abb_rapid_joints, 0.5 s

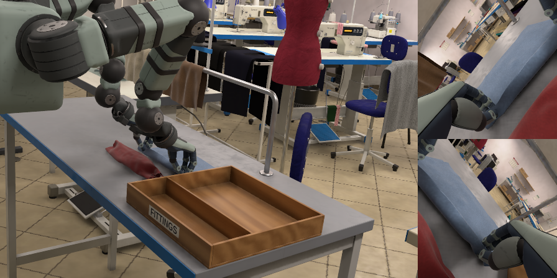R joints 110 4 33 121 45 49 18, 457 -101 835, 13 0 -99, 99 2 13, 0, tips 13 36 103, 17 46 105, 4 46 105, -10 41 101. L joints 109 7 36 121 45 50 14, 458 99 838, 13 -1 -99, -99 2 -13, 0, tips 13 -36 103, 17 -47 105, 3 -48 104, -10 -49 101. Torso joints 748. Base. Camera -320 -1207 1354, 59 75 -30, 80 -59 9
T_ROB_R: MoveAbsJ [109.8,3.6,33.0,120.6,45.1,49.5,18.1], vmax, fine, tool0;
T_ROB_R: g_MoveTo 0.0;
T_ROB_R: Set_thumb [12.7,35.7,103.0];
T_ROB_R: Set_index [17.5,45.9,105.2];
T_ROB_R: Set_middle [3.6,46.3,104.6];
T_ROB_R: Set_ring [-10.1,40.7,101.2];
T_ROB_L: MoveAbsJ [108.9,7.1,35.6,120.7,45.4,49.7,14.4], vmax, fine, tool0;
T_ROB_L: g_MoveTo 0.0;
T_ROB_L: Set_thumb [12.9,-36.3,102.6];
T_ROB_L: Set_index [17.3,-47.2,104.6];
T_ROB_L: Set_middle [3.1,-47.8,103.9];
T_ROB_L: Set_ring [-10.0,-48.6,101.4];
Set_torso [748.3];
Set_base [0.0,0.0,0.0];

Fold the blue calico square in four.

T_ROB_R: MoveAbsJ [110.6,4.3,33.1,120.8,43.8,47.0,16.5], vmax, fine, tool0;
T_ROB_R: g_MoveTo 11.1;
T_ROB_R: Set_thumb [12.7,25.4,104.4];
T_ROB_R: Set_index [17.8,52.8,105.2];
T_ROB_R: Set_middle [3.0,52.9,104.8];
T_ROB_R: Set_ring [-10.1,53.2,101.8];
T_ROB_L: MoveAbsJ [109.9,7.3,36.3,120.9,45.7,46.6,14.1], vmax, fine, tool0;
T_ROB_L: g_MoveTo 8.3;
T_ROB_L: Set_thumb [12.9,-27.3,104.6];
T_ROB_L: Set_index [17.3,-52.3,105.6];
T_ROB_L: Set_middle [3.1,-51.7,105.9];
T_ROB_L: Set_ring [-10.0,-52.6,102.4];
Set_base [-0.1,0.0,0.0];
